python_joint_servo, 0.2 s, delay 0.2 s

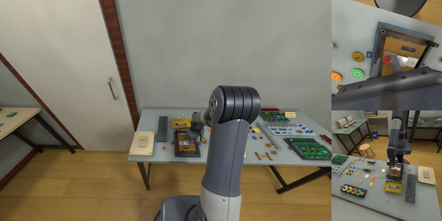R joints 3 37 97 0 45 147, 477 -26 852, 1 -1 -100, -50 87 -1, 27. Torso joints 469. Base. Camera 27 154 1505, 77 1 -64, 2 -100 0
arm.servo_j([0.060, 0.650, 1.696, -0.008, 0.788, 2.563])
arm.gripper.move(0.027)
torso.move(0.469)
base.move(0.000, 0.000, 0.000)

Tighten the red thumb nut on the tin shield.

arm.servo_j([0.062, 0.646, 1.700, 0.000, 0.787, 1.642])
